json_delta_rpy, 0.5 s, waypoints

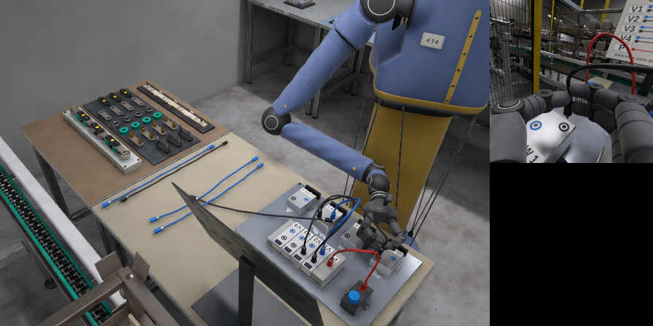R 663 -77 104, 99 12 -7, 13 -99 10, 0, tips 0 -14 161, 15 6 160, -15 11 162. Base. Camera 1529 -247 1087, -73 -23 -65, -31 95 2

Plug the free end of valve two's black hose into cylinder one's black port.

{"arm": {"position": {"x": -5.0, "y": 0.5, "z": -10.6}, "rotation": {"roll": 1.7, "pitch": -0.3, "yaw": 0.0}, "thumb": {"thumb_x": 0.0, "thumb_y": 12.3, "thumb_z": -7.6}, "index": {"index_x": 0.0, "index_y": -6.9, "index_z": -4.6}, "middle": {"middle_x": 0.0, "middle_y": -11.9, "middle_z": -5.6}}, "base": {"forward": 0.1, "left": 0.0, "turn_left": 0.0}}
